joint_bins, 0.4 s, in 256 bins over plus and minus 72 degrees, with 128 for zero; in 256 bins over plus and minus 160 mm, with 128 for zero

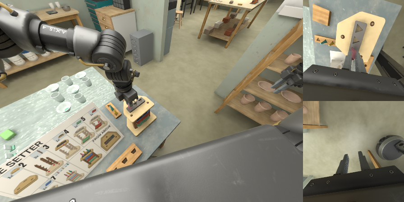R joints -36 113 -10 54 -57 44 15, 323 -820 234, 1 1 -100, -85 53 0, 30. L joints 112 1 -107 110 -68 14 -42, 431 16 243, 2 1 -100, -87 -50 -2, 12. Torso joints 805. Base. Camera 120 -19 671, 56 -15 -81, -25 -97 0

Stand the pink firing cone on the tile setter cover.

128 128 128 128 128 128 128 69 128 128 128 128 128 128 128 52 128 128 128 128
